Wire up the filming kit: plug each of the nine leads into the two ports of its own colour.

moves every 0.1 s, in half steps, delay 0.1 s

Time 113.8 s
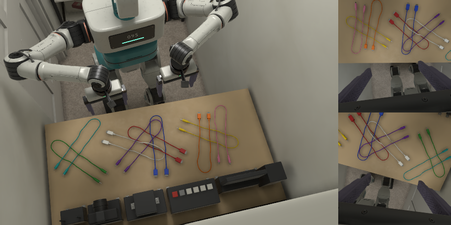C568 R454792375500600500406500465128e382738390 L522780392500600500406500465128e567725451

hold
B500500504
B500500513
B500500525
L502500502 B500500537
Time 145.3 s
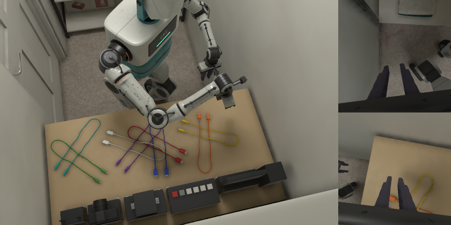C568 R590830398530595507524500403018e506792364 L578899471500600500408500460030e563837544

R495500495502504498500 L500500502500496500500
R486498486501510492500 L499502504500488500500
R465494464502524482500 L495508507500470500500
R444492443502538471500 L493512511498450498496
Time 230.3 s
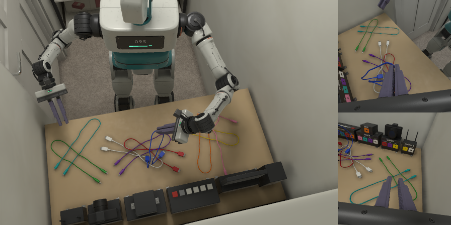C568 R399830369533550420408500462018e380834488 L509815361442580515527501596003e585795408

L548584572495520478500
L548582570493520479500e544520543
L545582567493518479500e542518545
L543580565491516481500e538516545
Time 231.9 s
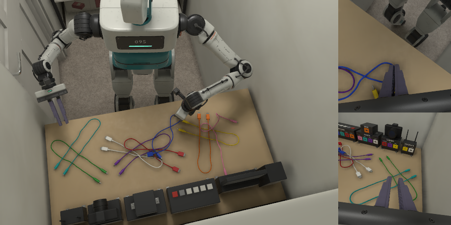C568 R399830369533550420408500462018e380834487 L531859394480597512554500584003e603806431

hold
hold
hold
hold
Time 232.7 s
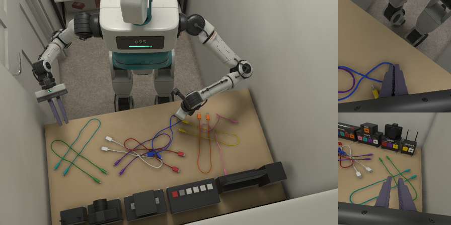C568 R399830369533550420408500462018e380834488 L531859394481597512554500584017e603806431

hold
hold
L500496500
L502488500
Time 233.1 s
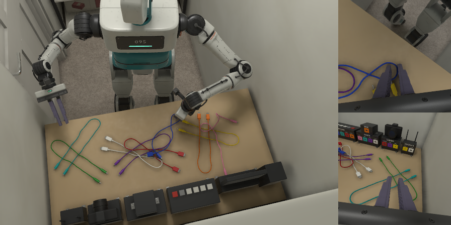C568 R399830369533550420408500462018e380834488 L531859394481597512554500584018e603806431

L506470497
L507446493
L507434489500494500500
L502444482500482502500
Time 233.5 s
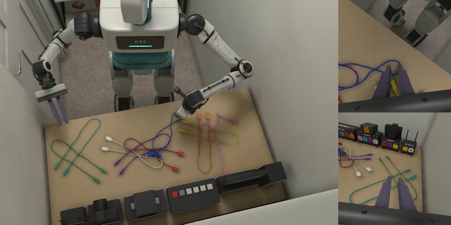C568 R399830369533550420408500462018e380834488 L532851393481597512553500585018e604802429

L493462475502466502500
L483482464502448502500
L476494457500434502503
L476498453500428502500
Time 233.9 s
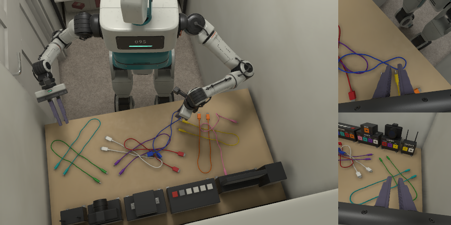C568 R399830369533550420408500462018e380834488 L530844387477597506525500597018e602801426

L473498451500426502500
L475498449498426500500
L475498449498426500503
L477500451498424502500
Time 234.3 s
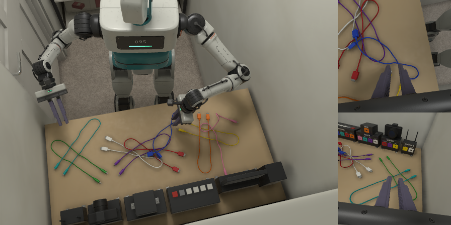C568 R399830369533550420408500462018e380834487 L524843376477597492470501595022e597803421

L478500453498424502500
L478498453498426502500
L480498452498426502500
L480498452496424501500
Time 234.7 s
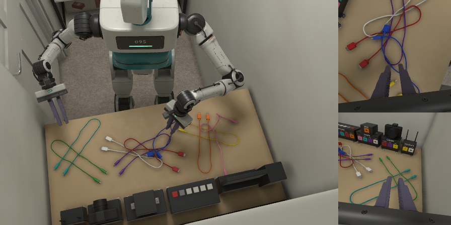C568 R399830369533550420408500462018e380834487 L519843365483596480423500564022e589806415

L480498452496424501503
L480498454498426500500e450484460
L482498456498426500504e452472460
L482496456496424501500e450464460
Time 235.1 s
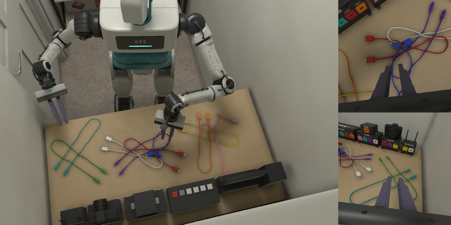C568 R399830369533550420408500462018e380834487 L515843355498596472401501512022e577803406

L480498458496426501505e446460461
L482498458496426501500e443458463
L483498462496430501500e437462468
L483498466496438501500e442466475
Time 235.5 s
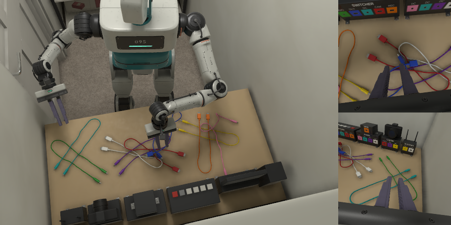C568 R399830369533550420408500462018e380834488 L511842345514595474410501457027e564794398

L487498476498454500500e453476484
L494498485498474500500
L497500494498488500500
L500500498
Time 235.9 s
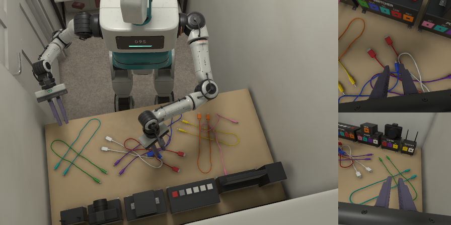C568 R399830369533550420408500462018e380834488 L509842341522595478426501432027e557791396

hold
hold
hold
L496504499500506500500
L491510495500512500500
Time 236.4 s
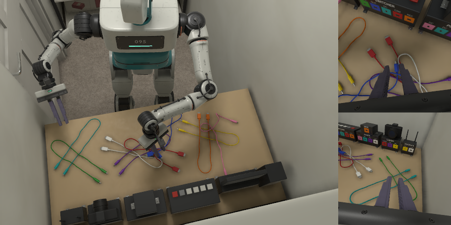C568 R399830369533550420408500462018e380834488 L509842340521595477427500432027e557791396

L482524488500528500500
L471536482500544500497
L467540480500552500500
L469540482500548502500
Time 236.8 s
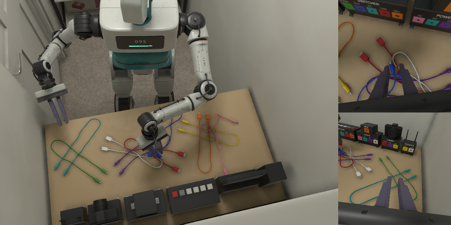C568 R399830369533550420408500462018e380834488 L504848338515595473412501452027e556794396

L480536487500532502500
L491528493500518500500
L498516500
L505508505
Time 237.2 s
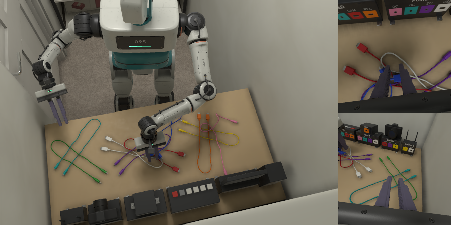C568 R399830369533550420408500462018e380834488 L500855335509595471404501473024e557796397

L509502507
L511498509
L509496509
L509498509
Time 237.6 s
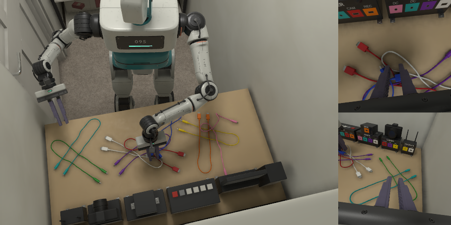C568 R399830369533550420408500462018e380834488 L502855337509595470404500473024e559797398

L509500509
L511500511
L511500509
L511502507e514496502
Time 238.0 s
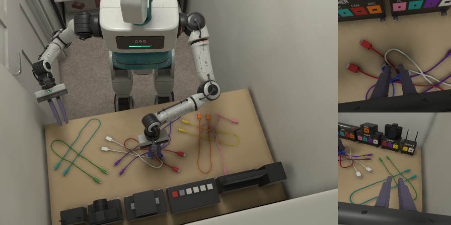C568 R399830369533550420408500462018e380834488 L505855339509595470404500473024e563797399

L509502509
L509502509
L511504509
L511504509
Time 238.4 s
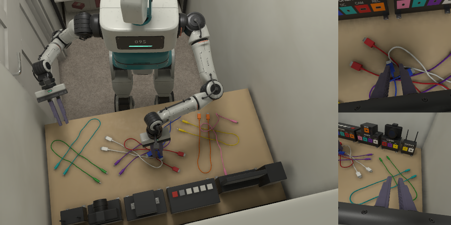C568 R399830369533550420408500462018e380834488 L507856341509595470404500473024e565797399

L509504509
L509506507
L507508505500498500500
L505510505500494500500
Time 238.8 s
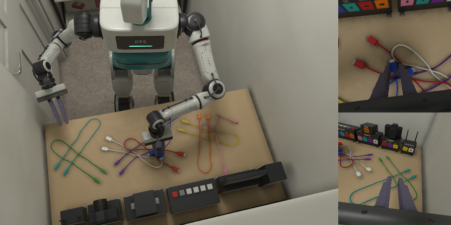C568 R399830369533550420408500462018e380834488 L509856342509595470404500472024e568798400

L504510501500480500500
L504508497500468500497
L503506496500468500500
L505504495500474500500
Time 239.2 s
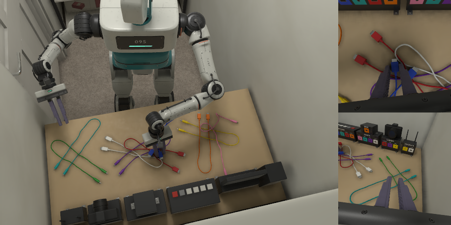C568 R399830369533550420408500462018e380834488 L510858342514595472410500457024e564800400

L505504495500482500500
L505502495500490500490
L502500498500496500479
L500500500500498500500
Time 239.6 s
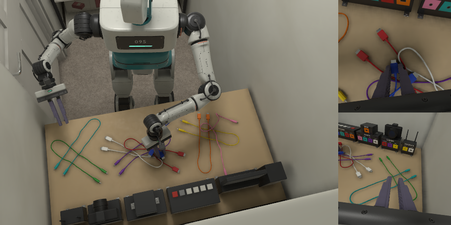C568 R399830369533550420408500462018e380834488 L511859341517595474416500446019e562800399

L500500500
hold
hold
L498492502
L498480502
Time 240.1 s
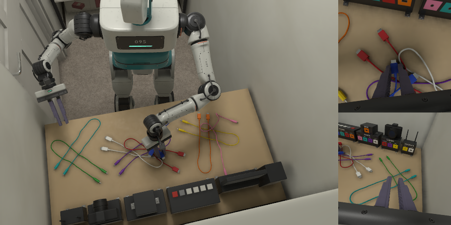C568 R399830369533550420408500462018e380834488 L511859342517595474416500446019e562800399

L497456506
L497436508e505468491
L510438501500504500500e513464492
L531454488500510498500
